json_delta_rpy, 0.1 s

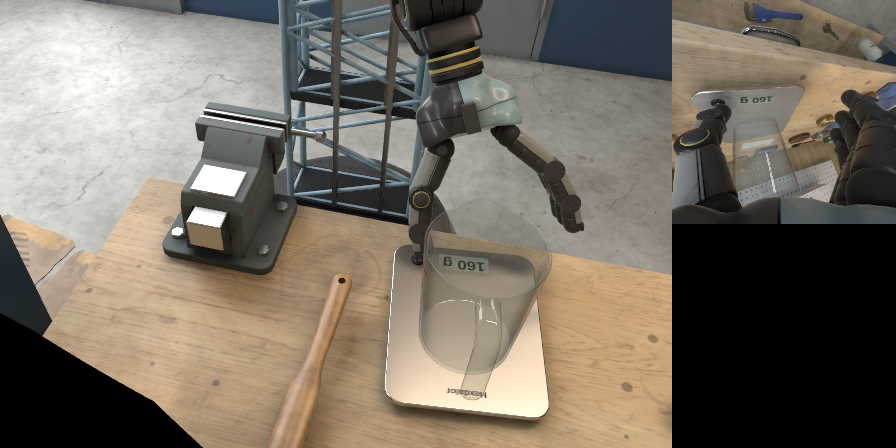R 593 301 69, 43 40 -81, -29 91 30, 145, tips 0 -85 176, 30 83 178, 0 83 178, -30 83 178. Camera 1168 244 633, -68 -16 -72, -24 97 2

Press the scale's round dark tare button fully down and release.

{"arm": {"position": {"x": 0.7, "y": 0.6, "z": -1.1}}}
